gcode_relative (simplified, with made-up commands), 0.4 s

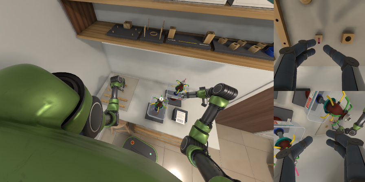R 574 -115 327, -5 72 -69, -67 49 55, 30, tips 0 -24 146, 12 23 147, -12 23 147. L 540 458 74, 0 0 -100, 99 11 0, 16, tips 0 17 146, 12 -16 147, -12 -16 146. Base. Camera 96 35 920, 48 26 -83, 48 -88 0

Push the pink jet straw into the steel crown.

T1 G91 G1 X0.0 Y0.0 Z0.0 A0.0 B0.0 C0.0 S29.5
T2 G91 G1 X0.3 Y-0.9 Z-21.3 A0.0 B0.0 C0.0 S16.0
